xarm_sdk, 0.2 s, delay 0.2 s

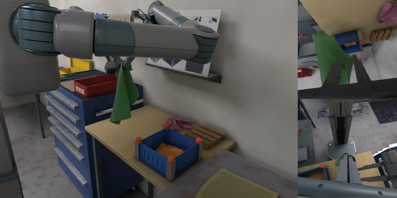R 419 -28 1233, -54 14 -83, 26 97 0, 2. L 469 31 1098, 3 -79 -61, 100 3 0, 33. Base. Camera -32 -847 1428, 54 77 -36, 82 -57 1
right.set_servo_cartesian([418.6, -27.8, 1233.2, -179.8, -34.1, 164.9])
right.set_gripper_position(14)
left.set_servo_cartesian([468.6, 31.2, 1098.3, -179.8, 52.2, 92.1])
left.set_gripper_position(219)
base.move(0.0, 0.0, 0.0)

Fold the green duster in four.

right.set_servo_cartesian([418.5, -27.9, 1232.9, -179.8, -34.1, 164.9])
right.set_gripper_position(34)
left.set_servo_cartesian([469.1, 24.6, 1093.3, -179.8, 52.2, 92.2])
base.move(-0.2, 0.1, 0.0)
